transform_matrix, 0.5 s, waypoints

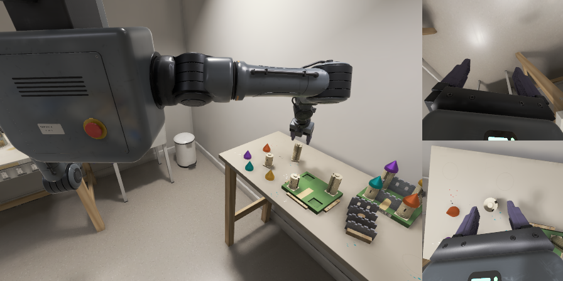R 447 -703 1000, 37 -25 -90, -57 -82 0, 62. L 420 348 876, 0 0 -100, 0 100 0, 94. Base. Camera -437 -318 1515, 86 6 -51, 5 -100 -3
right matrix: 0.732 -0.575 0.366 0.447 -0.517 -0.818 -0.252 -0.703 0.444 -0.004 -0.896 1.000; gripper: 0.062
left matrix: -1.000 0.000 0.001 0.420 0.000 1.000 0.001 0.348 -0.001 0.001 -1.000 0.876; gripper: 0.094
base: 0.000 0.000 0.000

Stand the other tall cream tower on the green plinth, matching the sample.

right matrix: 0.677 -0.654 0.338 0.468 -0.584 -0.756 -0.294 -0.712 0.448 0.002 -0.894 0.989
left matrix: -1.000 0.000 0.000 0.419 0.000 1.000 -0.001 0.348 0.000 -0.001 -1.000 0.875
